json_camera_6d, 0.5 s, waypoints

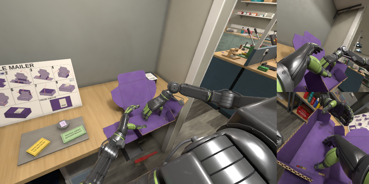R 90 153 802, -13 78 61, -88 19 -43, 86, tips 15 -5 124, 21 96 125, 4 96 125, -13 97 122, -28 98 106. L 12 126 666, 85 -17 51, 34 90 -27, 92, tips 15 6 124, 21 -100 125, 4 -100 125, -13 -101 122, -28 -101 104. Base. Camera 1454, 10 -81 -58
{"right": {"position": [0.090, 0.153, 0.802], "rotation": [0.453, 0.597, -0.662, -0.881, 0.188, -0.433], "gripper": 0.086, "thumb": [0.015, -0.005, 0.124], "index": [0.021, 0.096, 0.125], "middle": [0.004, 0.096, 0.125], "ring": [-0.013, 0.097, 0.122], "little": [-0.028, 0.098, 0.106]}, "left": {"position": [0.012, 0.126, 0.666], "rotation": [0.413, -0.395, -0.821, 0.336, 0.904, -0.265], "gripper": 0.092, "thumb": [0.015, 0.006, 0.124], "index": [0.021, -0.100, 0.125], "middle": [0.004, -0.100, 0.125], "ring": [-0.013, -0.101, 0.122], "little": [-0.028, -0.101, 0.104]}, "base": [0.000, 0.000, 0.000]}

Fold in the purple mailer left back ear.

{"right": {"position": [0.091, 0.163, 0.809], "rotation": [0.456, 0.592, -0.664, -0.880, 0.191, -0.434], "gripper": 0.083, "thumb": [0.015, -0.002, 0.125], "index": [0.021, 0.096, 0.125], "middle": [0.004, 0.097, 0.125], "ring": [-0.013, 0.097, 0.121], "little": [-0.028, 0.098, 0.106]}, "left": {"position": [-0.006, 0.115, 0.692], "rotation": [0.420, -0.386, -0.821, 0.333, 0.908, -0.256], "gripper": 0.093, "thumb": [0.014, 0.008, 0.124], "index": [0.020, -0.100, 0.126], "middle": [0.004, -0.101, 0.125], "ring": [-0.013, -0.101, 0.122], "little": [-0.028, -0.101, 0.104]}, "base": [0.000, 0.000, 0.000]}
